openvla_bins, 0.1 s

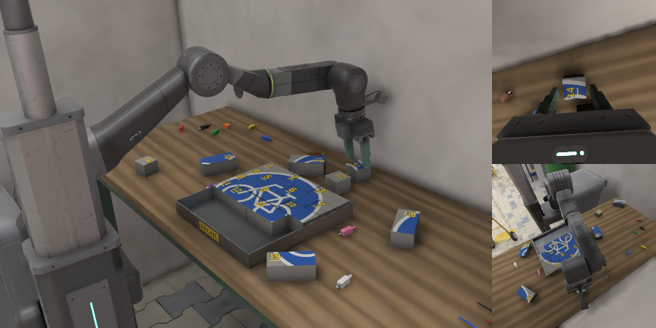R 300 -17 1471, 21 85 48, 43 36 -83, 60. Camera 1555, -7 -90 -43

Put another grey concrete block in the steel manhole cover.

128 132 130 128 128 128 47
